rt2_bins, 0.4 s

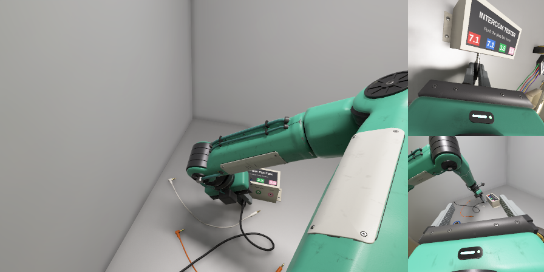R 525 -39 296, 8 99 -7, 100 -8 -5, 110. L 589 367 28, 39 -42 -82, 13 -85 50, 12. Camera 94 275 591, 74 33 -58, 41 -91 1

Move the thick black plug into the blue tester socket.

0 128 128 128 128 128 128 0 136 129 129 128 128 128 255
